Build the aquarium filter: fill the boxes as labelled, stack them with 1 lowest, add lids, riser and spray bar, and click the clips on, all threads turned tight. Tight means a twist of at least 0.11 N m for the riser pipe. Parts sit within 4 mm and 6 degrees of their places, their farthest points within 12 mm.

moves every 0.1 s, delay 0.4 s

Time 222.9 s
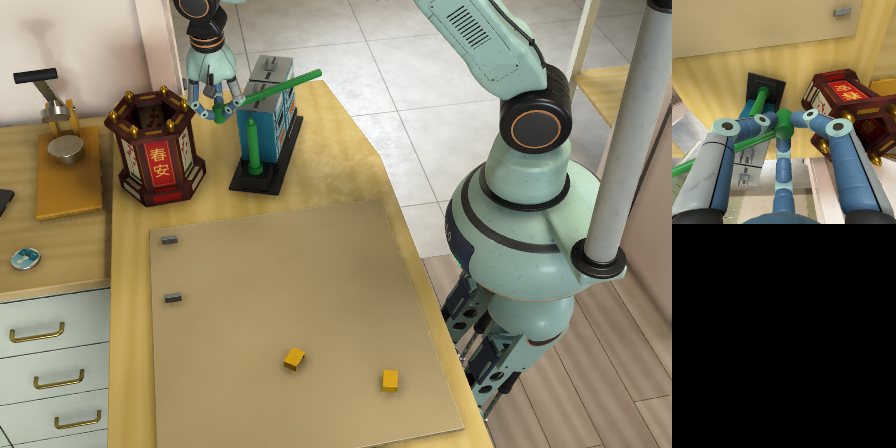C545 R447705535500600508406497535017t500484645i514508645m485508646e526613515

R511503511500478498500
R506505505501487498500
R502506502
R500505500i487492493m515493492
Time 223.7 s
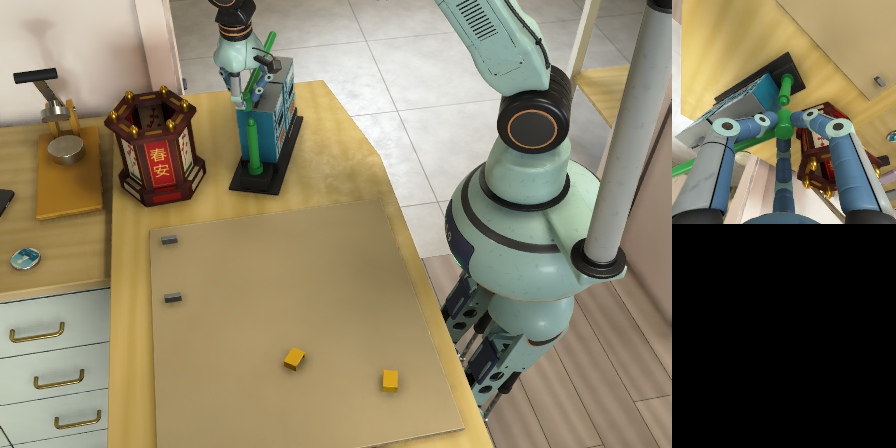C545 R458706544501600508407504464017t500484645i514508645m485508646e533608519

hold
R502501500499500501500
R503503500499499503500
R504504500499499504500
R506504500498500505500
R505503500498500505500
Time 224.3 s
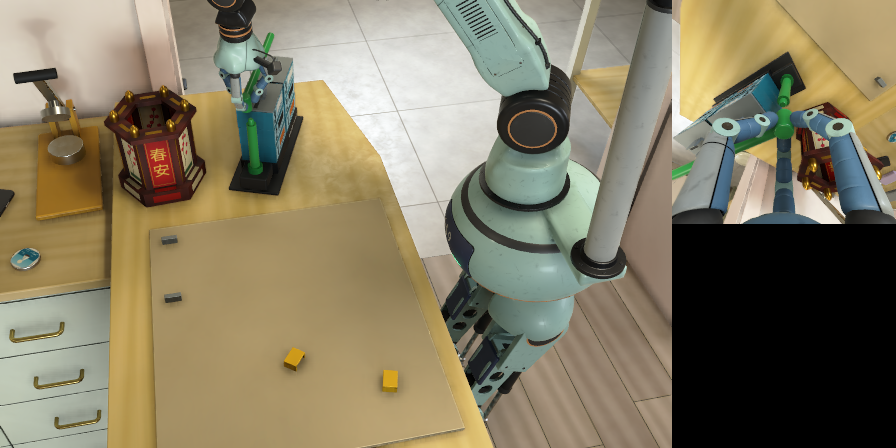C545 R458706544501600508407504464017t500484645i515508645m486508646e533608519

R504503500499499504500
R502505499
R501507499
R500508500
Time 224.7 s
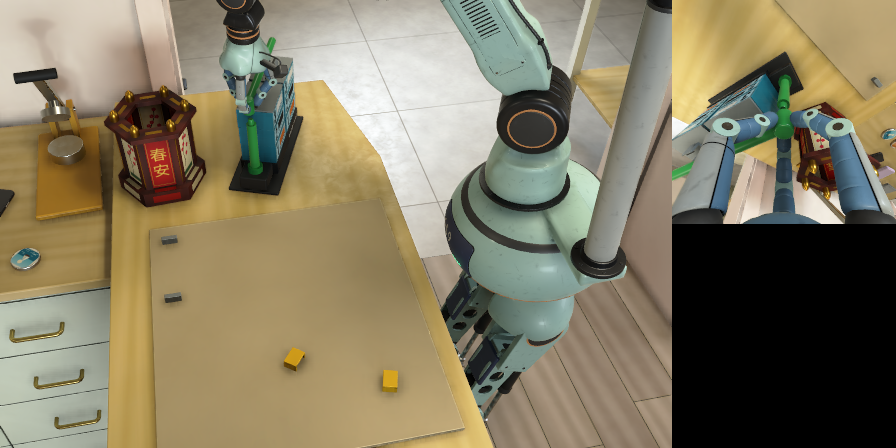C545 R459708544495600506407498464017t500484645i515508645m486508646e536606519

R499507500i487494494m514492492
R500507500
R500508500
hold
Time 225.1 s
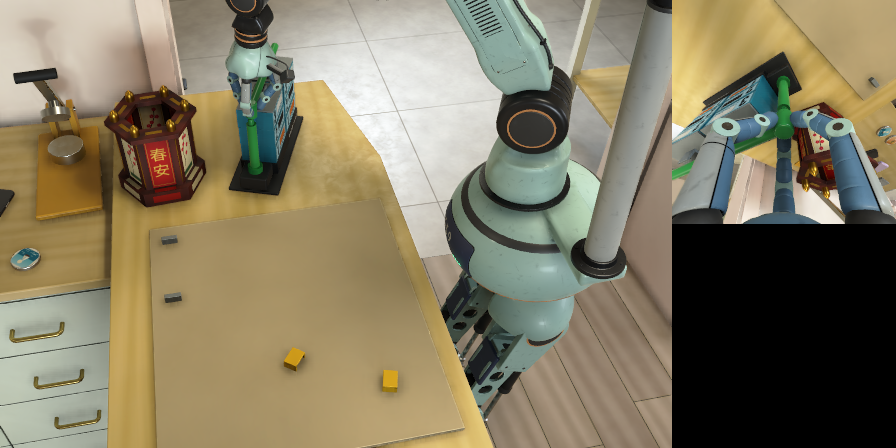C545 R461710544492600504407494463017t500484645i515508645m486508646e537605519

hold
hold
R501505499t500517491i478488486m523487485
R501507500t500525484i469483476m531482475
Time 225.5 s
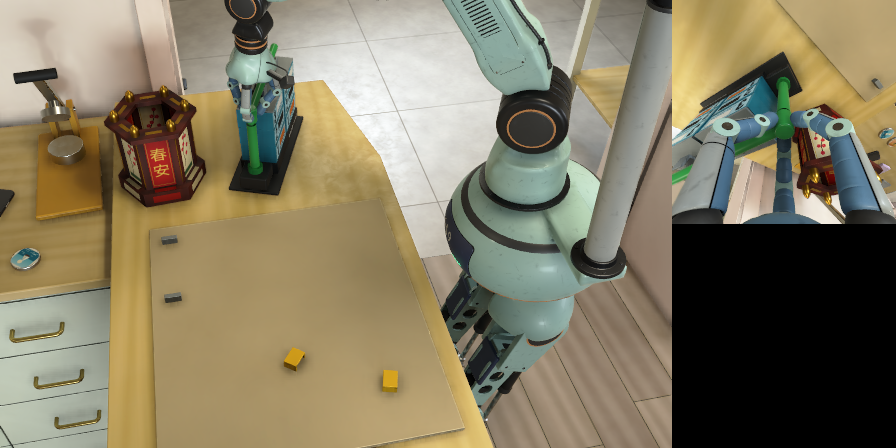C545 R460713544492600505407494463017t500484645i515508646m486508646e536606519

R500509500t500525484
R500510499i469483476
R501510499m531481475
R501511499
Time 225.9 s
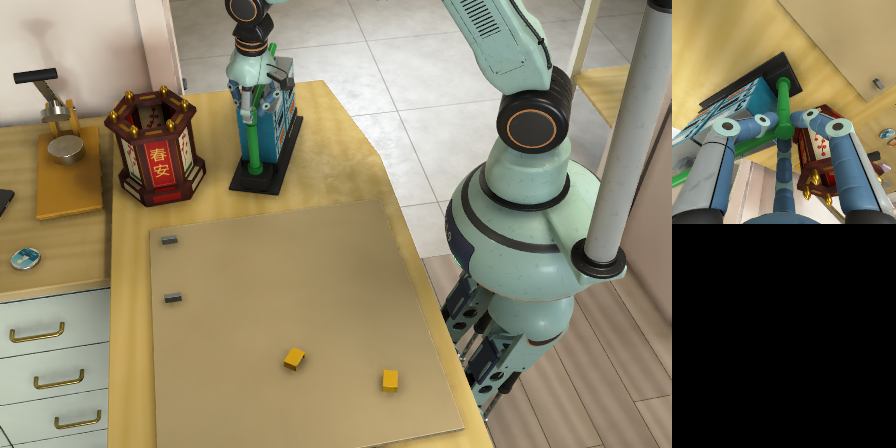C545 R460714544491600505407494463016t500484645i515508645m486509645e536606519

R501511499499500499500i469482475
hold
hold
R501507498
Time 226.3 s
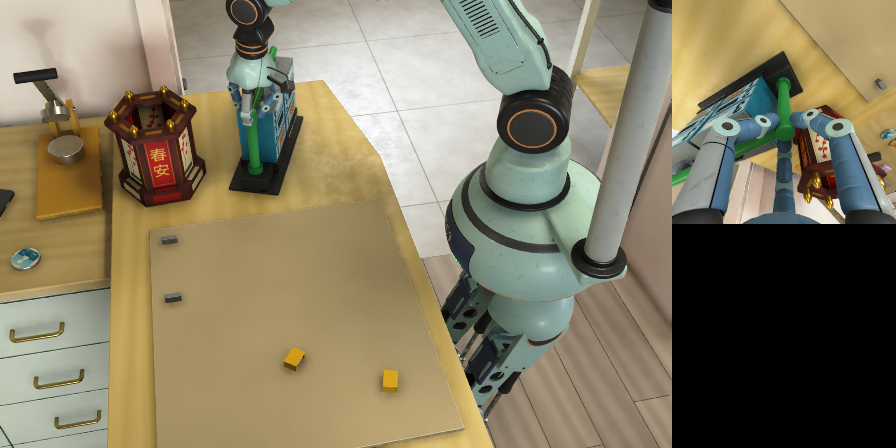C545 R460716544491599505407493463015t500486644i514508645m486509645e535607520

R501503498
R501500499
R501497499
R501497498
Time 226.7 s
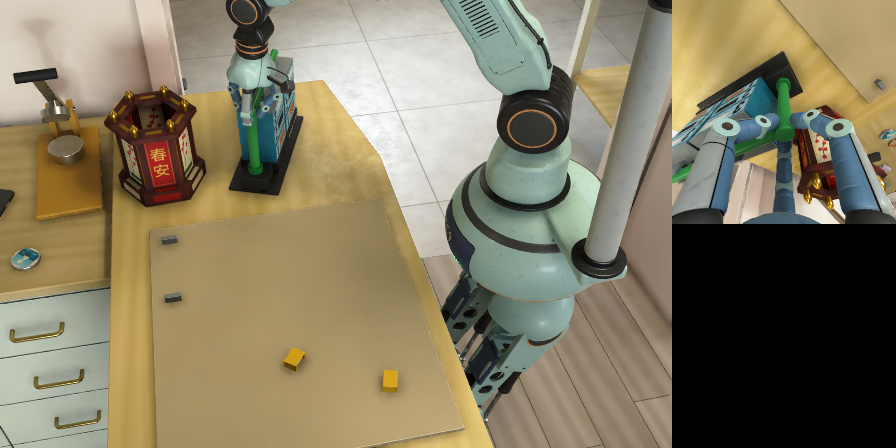C545 R460716544491600504407493463015t500486644i513508644m485509645e535607520

hold
hold
R501498499
R501497499
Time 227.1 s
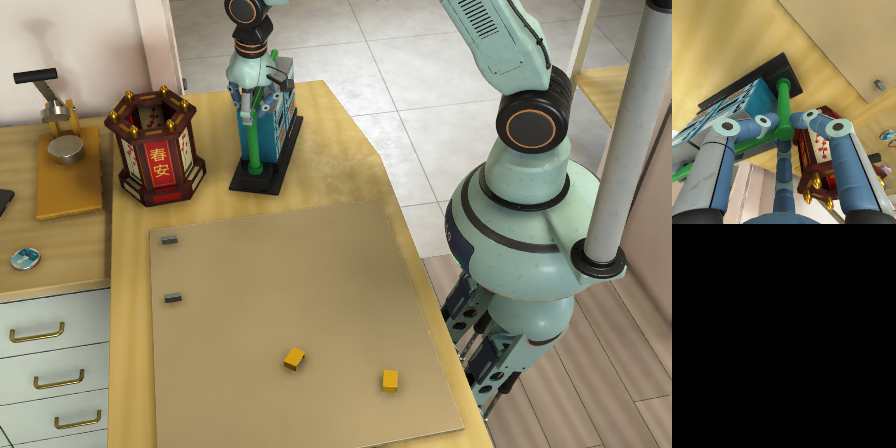C545 R460715544492600504407494463015t500485644i513508644m486509645e535607520

hold
hold
R501500500
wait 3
R500500500
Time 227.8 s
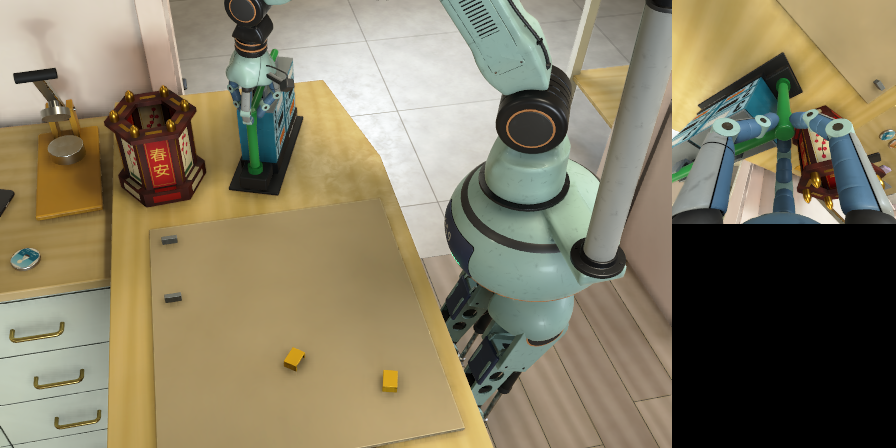C545 R460715544492600504407494463015t500485644i513508645m485509645e536607520

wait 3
Rt500518490i477487484m524486484
Rt500505498i493496497m508496497
Rt500499500i501500500m499500500
Rt500497500i502501500m497501500
Rt500496500i503502500m497502500
hold
hold
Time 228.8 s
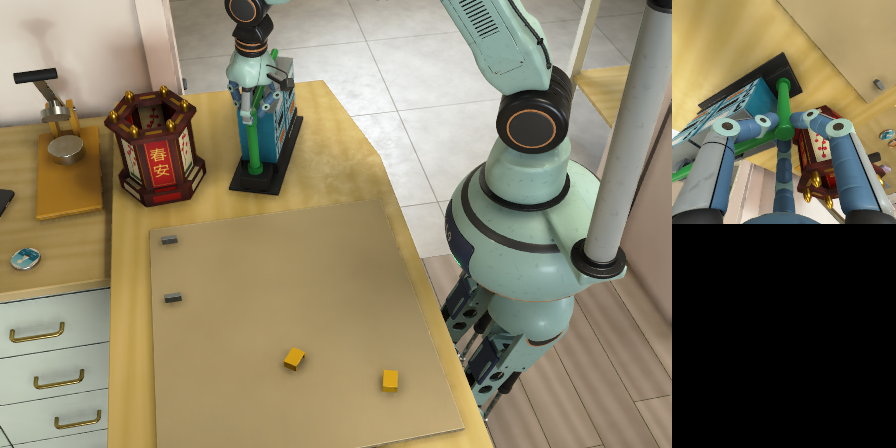C545 R460715544492600504407494463016t500485645i514508645m485509645e535607520

Rt500498500i502501500m498501500
Rt500497501i503501501m498501500
Rt500496501i503502501m497501500
Rt500497501
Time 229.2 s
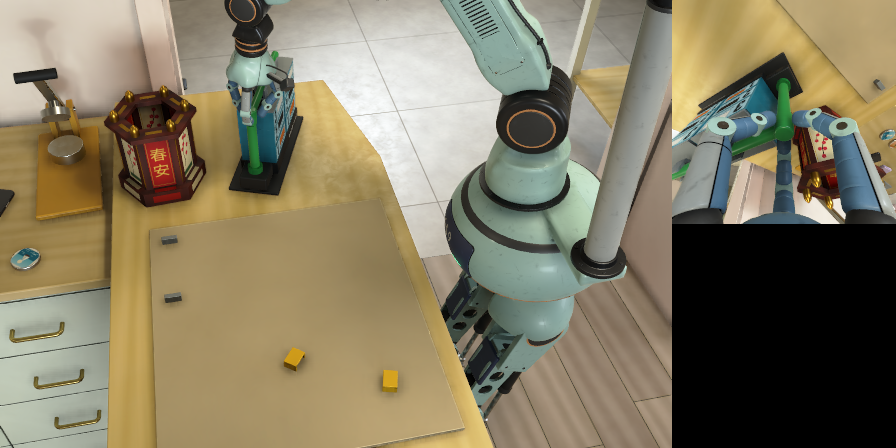C545 R460715544492600504407494463025t500480645i517510645m482511646e535607520

Rt500498501i502501501
hold
R500498500
R500492499m500500501
R501484496
R503477486500498500500
R506476474500495499500t500495500i505503500m496503500
R509488462500493498500
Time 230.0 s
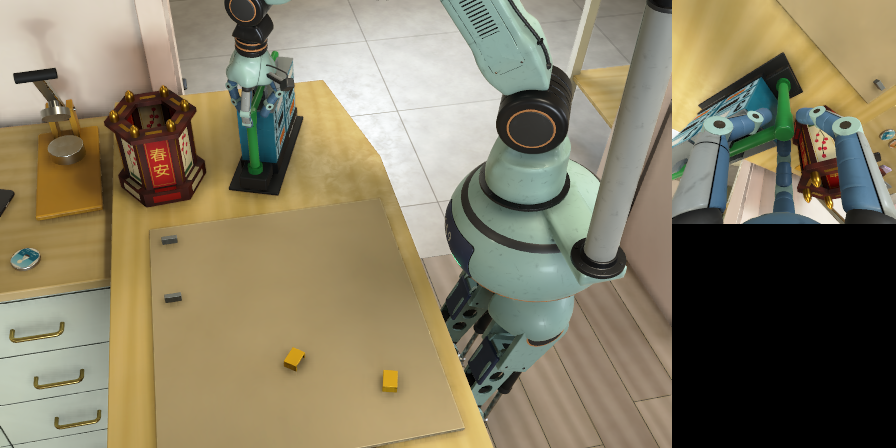C545 R460715544492600504407494463033t500475647i521512647m479512646e536607520

R510503454500491499500
R510513451500491499500t500498500m498501500
R511519448500490498500
R512522443500489498500
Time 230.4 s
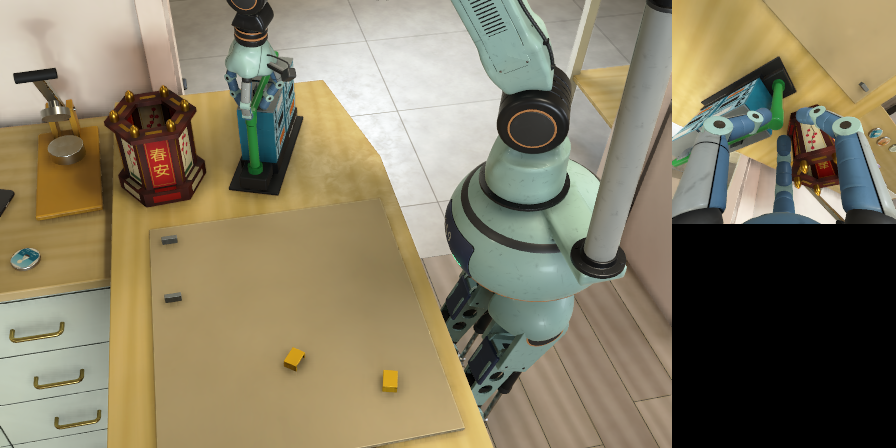C545 R462706538492600504409494460035t500474647i522513647m478513647e541603516

R513523440499489498500
R514524438499489498500
R513524439499489499500
R513524439499488499500
